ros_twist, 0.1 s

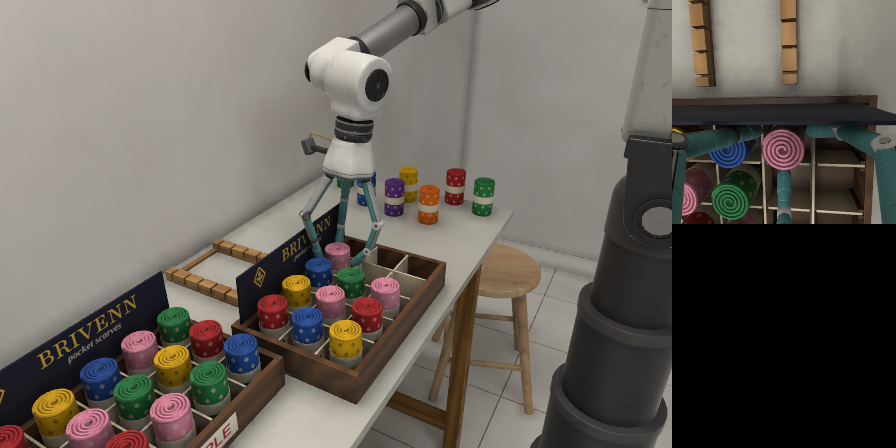R 442 -18 74, 8 12 -99, -51 -85 -15, 53, tips 0 -33 199, 29 17 200, -28 17 200. Base. Camera 28 640 531, 48 -75 -46, -85 -53 -2

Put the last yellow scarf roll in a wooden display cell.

twist: {linear: {x: -0.003, y: -0.030, z: 0.088}, angular: {x: 0.00, y: 0.00, z: 0.00}}
gripper: {position: 0.053}
thumb: {thumb_x: 0.000, thumb_y: 0.000, thumb_z: 0.000}
index: {index_x: 0.000, index_y: 0.000, index_z: 0.000}
middle: {middle_x: 0.000, middle_y: 0.000, middle_z: 0.000}
cmd_vel: {linear: {x: 0.000, y: 0.000}, angular: {z: 0.00}}
